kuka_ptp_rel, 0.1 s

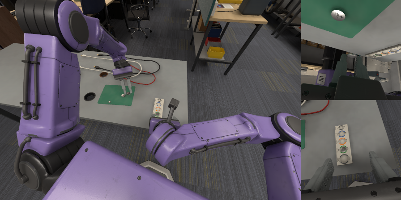R joints 86 10 96 135 -78 -139 -26, 330 57 104, 65 17 -74, 25 -97 0, 75. L joints 139 9 -13 91 53 -109 48, 420 284 81, -54 -46 -71, 61 -79 5, 19. Torso joints 683. Base. Head 23 54. Camera 117 28 529, 54 23 -81, 39 -92 0

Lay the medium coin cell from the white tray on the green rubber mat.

R: PTP_REL {A1 0.54, A2 0.57, A3 0.33, A4 0.93, A5 1.08, A6 -0.28, A7 0.67}
L: PTP_REL {A1 -0.68, A2 2.49, A3 -2.14, A4 -1.41, A5 0.07, A6 -0.22, A7 0.06}
L: GRIP(16.5)
